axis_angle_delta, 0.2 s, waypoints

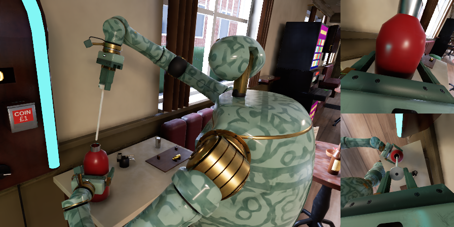R 530 -12 465, 11 21 -97, 91 -42 2, 34. L 547 28 123, 37 -93 0, -93 -37 -1, 110. Base. Camera 3 649 647, 35 -88 -32, -92 -38 6

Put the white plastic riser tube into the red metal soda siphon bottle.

right position: 0.0 0.0 0.0; gripper: 2.8
left position: 0.0 0.0 0.1; rotation: -0.07 -0.24 -0.97 0.7
base: 0.0 0.0 0.0
